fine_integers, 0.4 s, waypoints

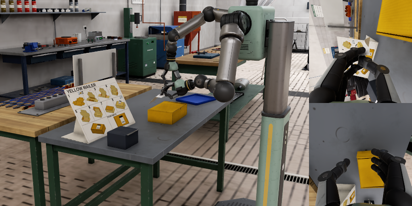R 602 -141 188, 1 0 -100, -100 -7 -1, 53, tips 0 -36 145, 23 35 147, 0 35 147, -23 35 147. L 473 190 202, 93 6 -35, -35 -1 -94, 0, tips 0 4 144, 23 2 144, 0 -9 147, -23 4 143. Base. Camera -503 2035 661, 48 -85 -24, -87 -49 0
60210,-14077,18817,-22971,21330,-151,5321,0,-3611,14511,2303,3472,14666,0,3480,14651,-2303,3474,14669,47339,19033,20243,-14922,14249,-9698,0,0,443,14419,2303,247,14414,0,-862,14676,-2303,360,14344,0,0,0

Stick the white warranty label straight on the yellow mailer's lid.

60206,-14077,18821,-22974,21331,-155,5263,0,-3527,14506,2303,3477,14660,0,3487,14646,-2303,3505,14672,48234,13409,20206,-14893,14142,-9653,2,0,-335,14062,2303,273,14409,0,422,14090,-2303,375,14325,-5,8,2
